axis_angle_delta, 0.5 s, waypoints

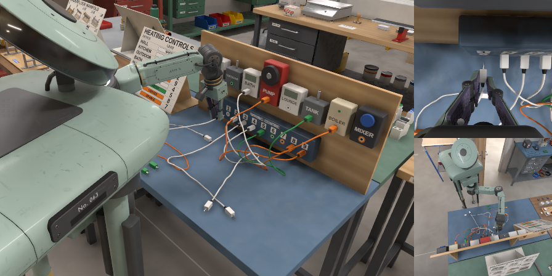R 832 -9 937, 24 -8 -97, -32 -95 0, 14. Base. Camera -258 -466 1558, 78 35 -52, 44 -90 5

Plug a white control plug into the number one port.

position: 0.4 -0.2 -0.2; rotation: 0.18 -0.96 -0.20 0.2; gripper: 0.0
base: 0.0 0.1 0.0
